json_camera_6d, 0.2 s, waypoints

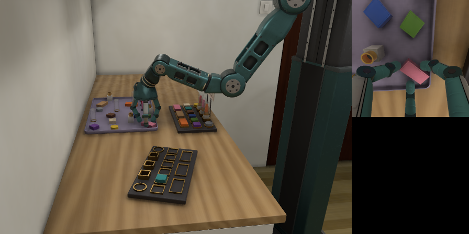R -119 13 1254, -2 93 37, 91 17 -38, 43, tips 0 -29 152, 26 15 153, -26 15 153. Base. Camera 510, 2 -93 -37
{"arm": {"position": [-0.119, 0.013, 1.254], "rotation": [0.418, -0.332, 0.846, 0.908, 0.168, -0.383], "gripper": 0.043, "thumb": [0.000, -0.029, 0.152], "index": [0.026, 0.015, 0.153], "middle": [-0.026, 0.015, 0.153]}, "base": [0.000, 0.000, 0.000]}

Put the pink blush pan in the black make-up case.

{"arm": {"position": [-0.119, 0.019, 1.256], "rotation": [0.419, -0.330, 0.846, 0.908, 0.170, -0.383], "gripper": 0.033, "thumb": [0.000, -0.025, 0.152], "index": [0.021, 0.012, 0.153], "middle": [-0.021, 0.012, 0.153]}, "base": [0.000, 0.000, 0.000]}
